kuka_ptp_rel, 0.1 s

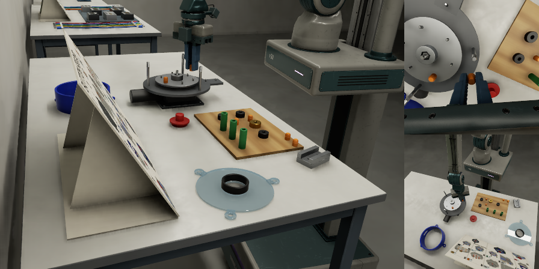R joints 4 30 11 124 -11 28 -23, 469 36 139, -1 0 -100, -61 79 0, 13. Torso joints 611. Base. Camera 724 1112 431, -24 -87 -42, -97 25 4

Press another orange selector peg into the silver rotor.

PTP_REL {A1 1.15, A2 1.58, A3 -0.37, A4 -0.98, A5 -0.39, A6 -0.60, A7 -1.21}
GRIP(0.0)
